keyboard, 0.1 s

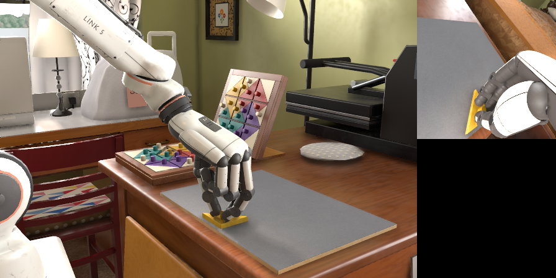R 26 331 781, 2 100 -1, 92 -2 -40, 6, tips 21 52 177, 34 79 178, 9 79 179, -14 57 93, -30 55 84. Camera 371, 0 24 97, 100 0 0

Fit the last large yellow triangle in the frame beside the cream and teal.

> x2 thumb 0 -4 0 index 0 -2 0
